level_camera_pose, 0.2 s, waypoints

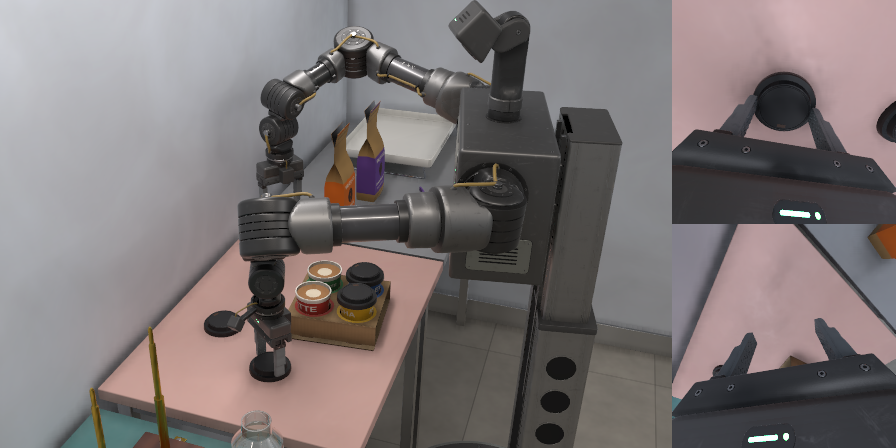R -135 901 1791, 0 100 0, 85 0 53, 82. L -133 1034 1327, 0 100 -1, -53 0 85, 72. Base. Camera 1058, 0 47 88, 100 -1 0
R466725698500600500585500553082 L467759582500600499447500585072 B500500500

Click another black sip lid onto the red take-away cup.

L467757582499600500447500585071
